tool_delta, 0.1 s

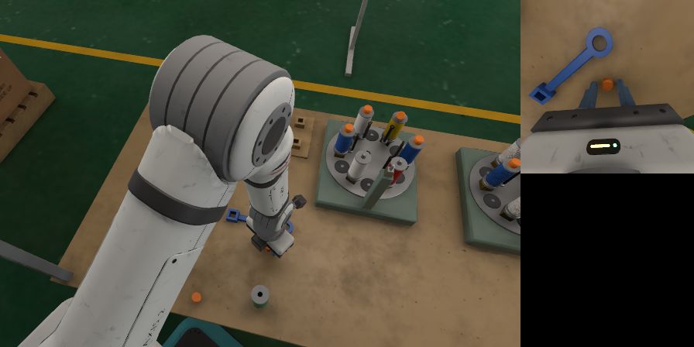R 17 783 249, 0 100 0, 70 0 -71, 36. Base. Camera 1605, -1 86 51, 100 1 0

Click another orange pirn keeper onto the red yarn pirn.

R500500506500500500500 B500500500
